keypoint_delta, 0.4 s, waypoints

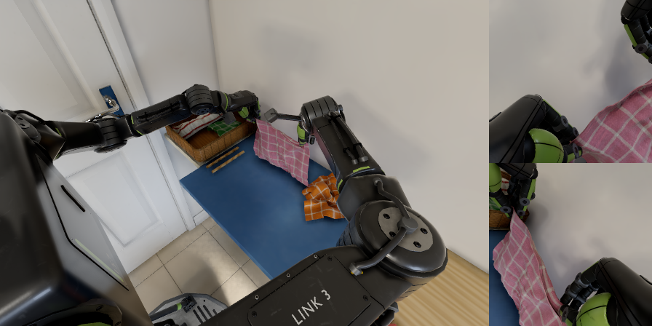R 151 477 539, 3 99 10, 19 -11 98, 0, tips 17 44 121, 21 57 125, 4 54 125, -12 51 121, -28 53 109. L 15 479 668, 34 91 25, -74 42 -53, 0, tips 15 -41 125, 23 -52 126, 4 -48 126, -12 -47 122, -28 -49 109. Base. Camera 669, -3 72 69, 100 4 0

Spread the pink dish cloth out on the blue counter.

R471535474499500500499500500t500512495i499489496m500497498r500500500l500501500 L470536474500499499500499499t503476490i497515494m501508496l500500500 B500500500
